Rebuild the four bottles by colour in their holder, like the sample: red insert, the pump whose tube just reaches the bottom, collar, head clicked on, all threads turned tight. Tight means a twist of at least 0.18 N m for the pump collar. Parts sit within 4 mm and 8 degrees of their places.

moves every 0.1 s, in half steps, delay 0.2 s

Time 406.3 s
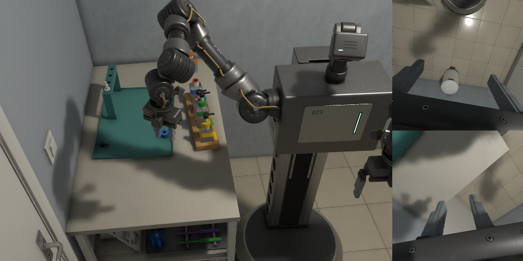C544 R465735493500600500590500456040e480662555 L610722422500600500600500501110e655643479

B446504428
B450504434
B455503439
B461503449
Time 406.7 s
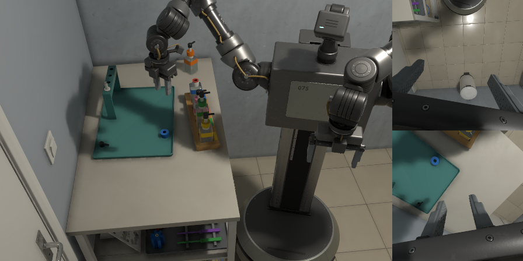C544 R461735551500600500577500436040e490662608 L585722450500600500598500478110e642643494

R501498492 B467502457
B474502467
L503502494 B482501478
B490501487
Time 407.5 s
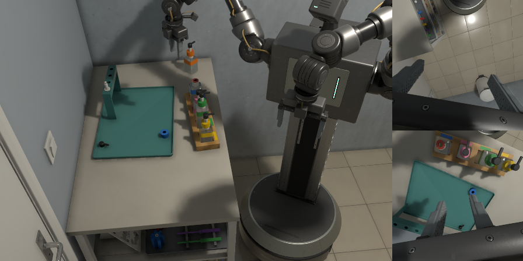C544 R470735603500600500562500422040e509662653 L570722478500600500591500458110e635643510

R501500506
hold
hold
hold
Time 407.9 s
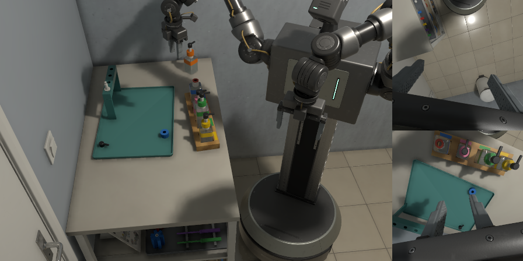C544 R470735603500600500562500421040e509662653 L570722478500600500591500458110e635643509

R496478498500500500489
R488460501500498500500
R467474505500496500500
R443502504500494500500
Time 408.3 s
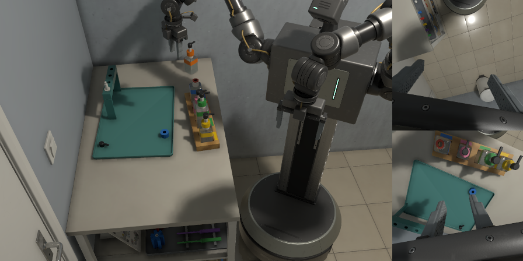C544 R469732603500600500562500422033e511659651 L569722478500600500591500458110e635643509

R413526505500492500500
R395540506500490500500
R387546507500488500500
R389546507502488502500
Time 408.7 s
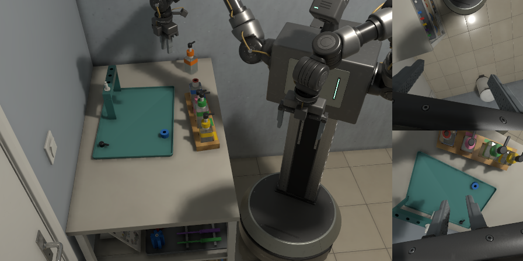C544 R455733604500600500566500425029e500661645 L570722478500600500591500458110e635643509

R393546507502488502500
R395548506500488502500
R393548505500486502500
R391550505500486502500
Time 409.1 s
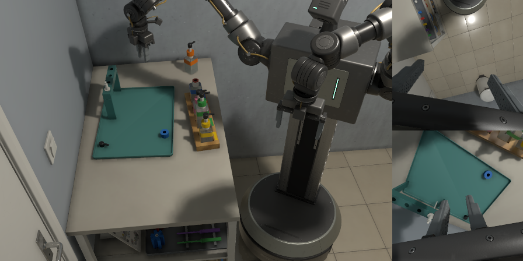C544 R431744606501600500573499431029e484667633 L570722478500600500591500458110e635643509

R391550505500488502500
R393548505500488502500
R397546506500488502500
R409546503500490502500
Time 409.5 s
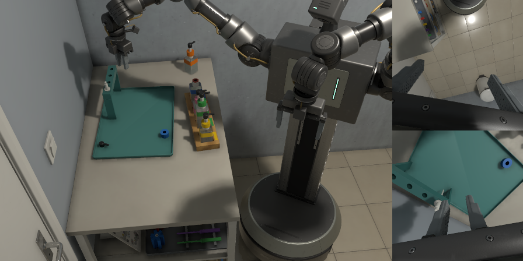C544 R407754607501600500579499439029e468678616 L570722478500600500591500458110e635643509

R438546502500492502500
R468546503
R488530501500498502500
hold
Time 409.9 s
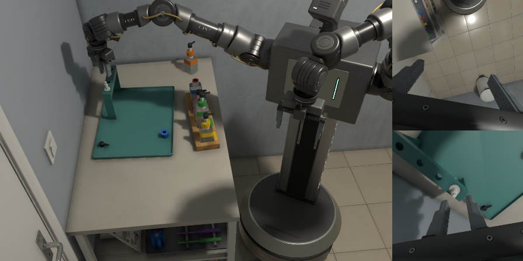C544 R390764608501600500583499444029e459692604 L569722478500600500591500458110e635643509

hold
R500498498
hold
R500504500
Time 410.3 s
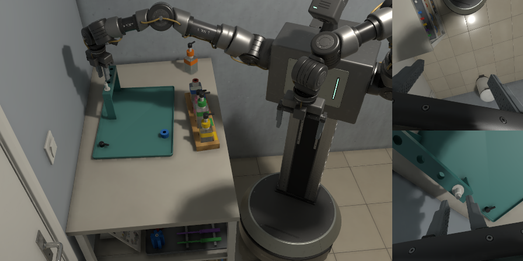C544 R390767608500600500583500445029e459693604 L570722478500600500591500458110e635643509

R500516500
R500532498
R500542500
R500544500
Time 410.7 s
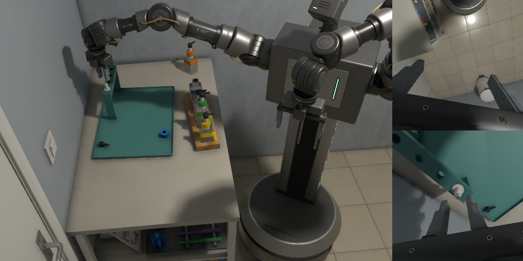C544 R389769608500600500583500445029e458694604 L570722478500600500591500458110e635643509

R500542500
R500538500
R500520500
R502506500
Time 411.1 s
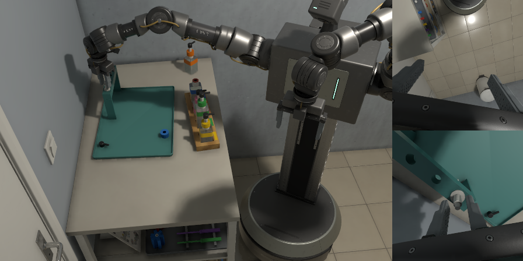C544 R389779608500600500583500445029e457699606 L570722478500600500591500458110e635643509

hold
hold
R500500498500500500481
R500500500
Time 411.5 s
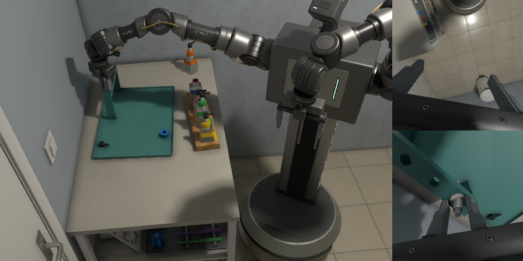C544 R389781608500600500583500445029e457699606 L570722478500600500591500458110e635643509

hold
hold
R502496498
R502472498
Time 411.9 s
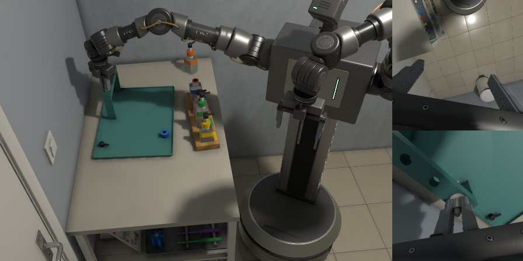C544 R389781608500600500583500445013e457699606 L570722478500600500591500458110e635643509

R500440500500500500497
R500408500500500500497
R502384500500500500497
R502374500500500500497e518452466
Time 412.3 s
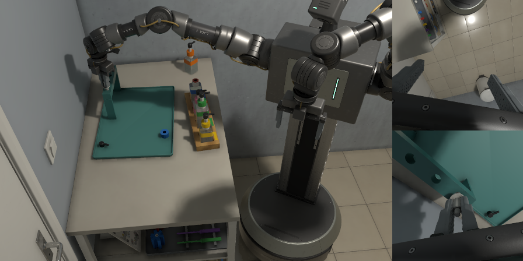C544 R389772608500600500583500445013e458694604 L569722478500600500591500458110e635643509

R504374498500500500497
R519380490500494498497
R537390476500486498497
R564418460500478500497
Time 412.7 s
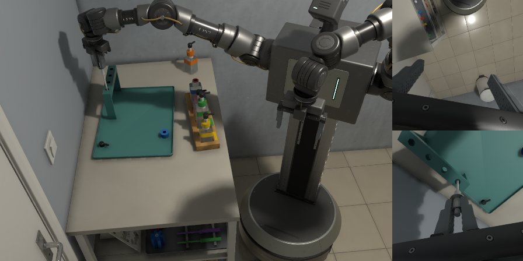C544 R390745607500600500584500445013e463683597 L570722478500600500591500458110e635643509

R590442445500470500497
R607464438500466500497
R611478437500464500497
R607486436500464498497
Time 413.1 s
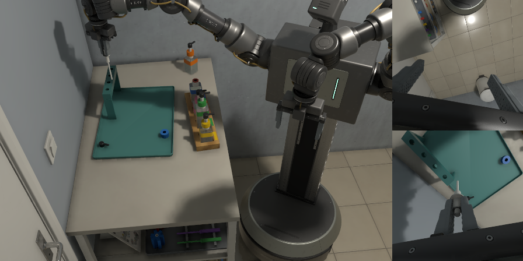C544 R405729597500600499592500461013e478662601 L570722478500600500591500458110e635643509

R605488434500462498506e549466553
R609488436500464498500e541478556
R612486441500466500500
R618486447500470500500
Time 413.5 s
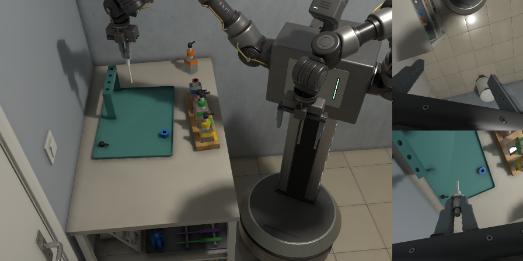C544 R429726584500600500599500488013e490653613 L570722478500600500591500458110e635643509

R621488456500472498500
R616490461500476498500e522502542
R604494468498480498500e510508539
R573508477498484498500e503508528
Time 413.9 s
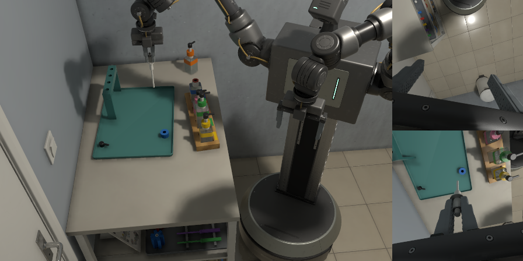C544 R454723574499600501600501510013e498650623 L570722478500600500591500458110e635643509

R544518486e494510516
R519516492500496498500
hold
hold
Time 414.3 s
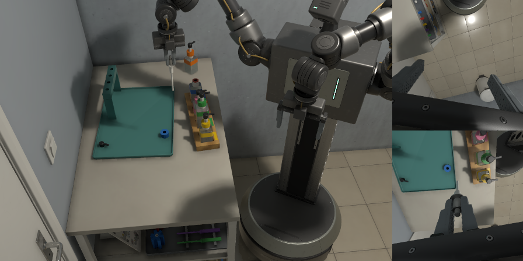C544 R468724570500600500598500519013e499652627 L570722478500600500591500458110e635643509

hold
B499500500
B492500494
B478500484
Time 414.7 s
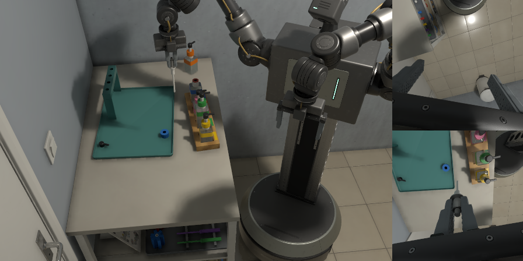C544 R468725570500600500598500520013e498652627 L570722478500600500591500458110e635643509

B463501477
R506496519 L504492519 B452500474
B446501469
B447500467
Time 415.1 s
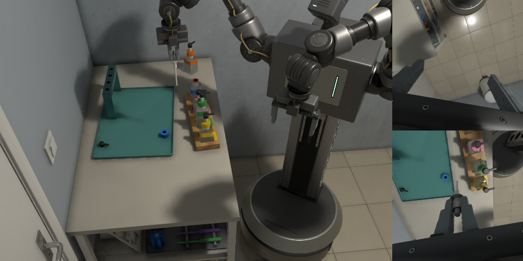C544 R471725585501600501599499514013e505652642 L566723486500600501588500452110e634643516

B453500471
B465499478
B481499488
L495504489
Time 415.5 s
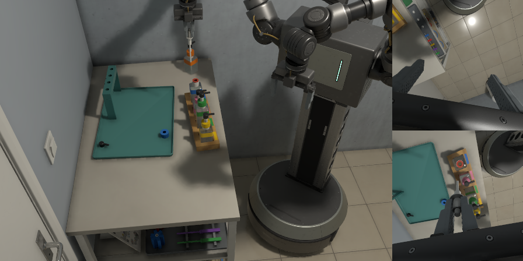C544 R486724626500600500600500502013e526652677 L569721517500600500582500442110e638643536

R493502487
hold
R500500498
hold
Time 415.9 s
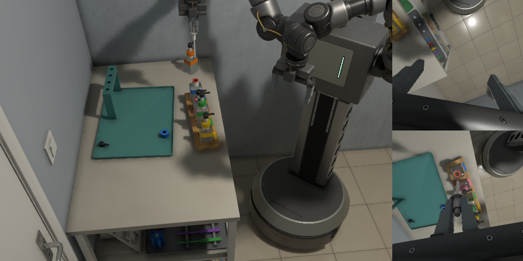C544 R487725627500600500600500501013e527652678 L569722518500600500581500442110e639643537

hold
hold
hold
hold
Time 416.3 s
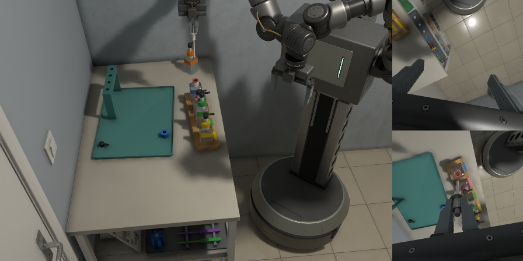C544 R487725629500600500600500501013e527652679 L569722519500600500581500441110e639643537

hold
R502502502 L502502502 B500500500
R502516502e500516500 L502514502e500516500
R500532500e500534500 L500532500e500534500
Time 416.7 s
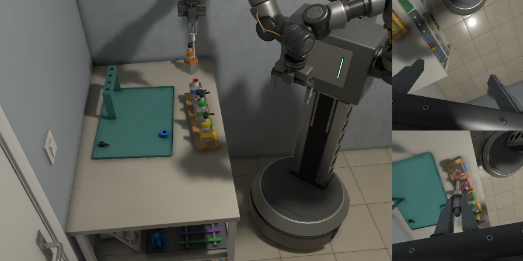C544 R487725628500600500600500501013e527652679 L569722518500600500581500441110e639643537

R500546498e498546502 L500548498e500544500
R498552498e496548504 L498554498e498544496
R500550500e496546504 L500550500e498544498
R502540502e500542500 L502540502e500540500
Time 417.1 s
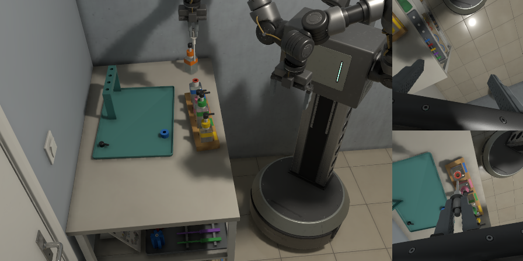C544 R487733628500600500600500501013e526661679 L569730519500600500581500441110e638651537

R502538502e502540500 L502536502e502540500
R502534500e504538498 L502534500e502540502
R500524498e509532495 L500526498e502536504
R500510498
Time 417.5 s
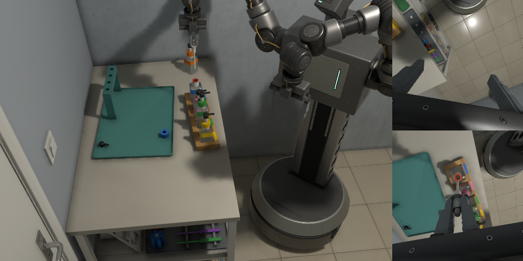C544 R487742628500600500600500501013e526668679 L569739519500600500581500441110e639658537

hold
hold
hold
hold
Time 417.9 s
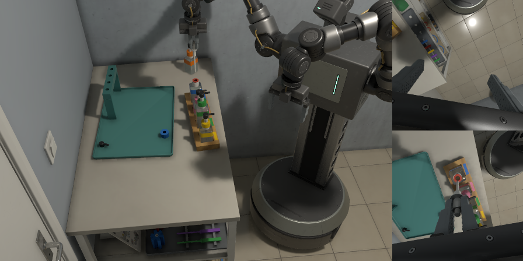C544 R487745628500600500600500501013e527672679 L569742519500600500581500441110e639662537

R498512500
R498526498
R498536500
R498538500
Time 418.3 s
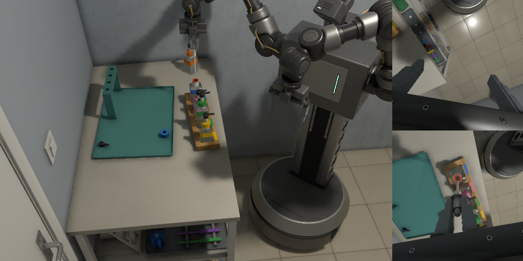C544 R487746628500600500600500501013e526672679 L569742519500600500581500441110e639662537

R500524500
hold
hold
L502500500
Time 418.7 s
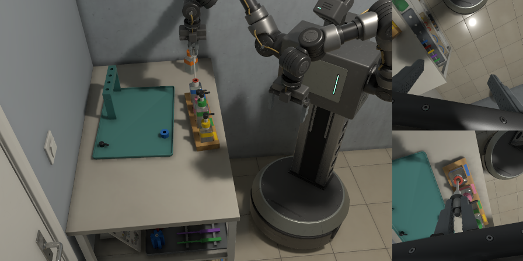C544 R486753628500600500600500501013e522676681 L569742519500600500581500441110e639662537

R500502500
R500522498
R502546498
R502572498
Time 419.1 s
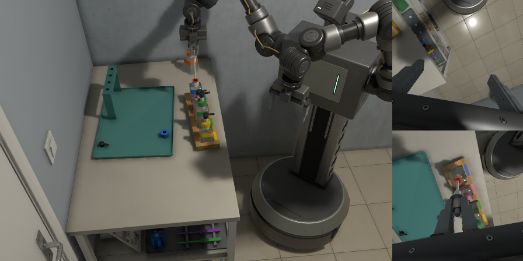C544 R487753628500600500600500501013e522676681 L569742519500600500581500441110e639662537

R500584500
R500582500
R500570500
R502558498
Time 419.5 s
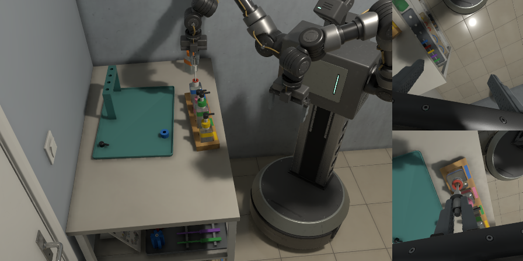C544 R487769628500600501600500501013e512685683 L569742519500600500581500441110e639662537

R502550498
R502544500
R500540500
R500524500
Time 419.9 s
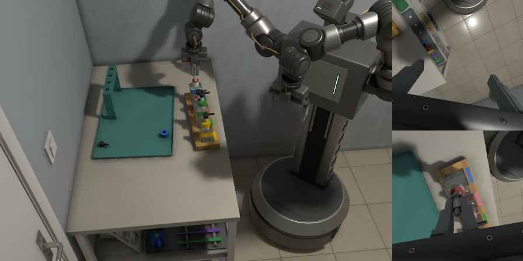C544 R487782627500600501600500501013e505692683 L569742519500600500581500441110e639662537

hold
hold
R502500500500500500540
R500500500
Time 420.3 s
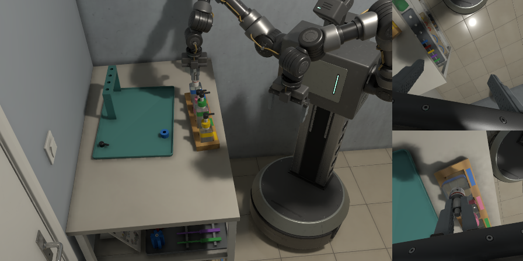C544 R487786627500600500600500501013e504694683 L569742519500600500581500441110e639662537

hold
hold
hold
hold
